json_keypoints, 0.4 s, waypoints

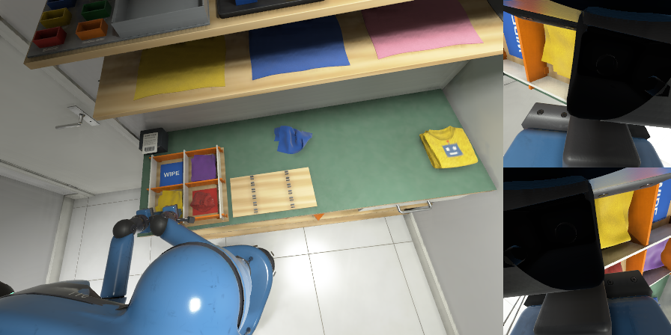R 368 94 36, 41 11 -91, 91 0 41, 3. L 367 182 37, 41 -11 -91, -91 0 -41, 4. Base. Camera 112 -333 1044, 39 6 -92, -10 -99 -11
{"right": {"points": [319.0, 80.4, 145.1, 357.3, 93.8, 31.6, 378.6, 93.8, 41.1]}, "left": {"points": [318.4, 194.8, 145.3, 356.5, 181.8, 31.6, 378.2, 181.8, 41.4]}, "base": [0.0, 0.0, 0.000]}

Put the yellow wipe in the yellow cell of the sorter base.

{"right": {"points": [318.4, 80.5, 144.8, 349.9, 92.9, 28.1, 384.8, 93.0, 43.8]}, "left": {"points": [318.6, 194.8, 145.1, 352.0, 182.8, 29.3, 382.9, 182.7, 43.1]}, "base": [0.0, -0.1, 0.000]}
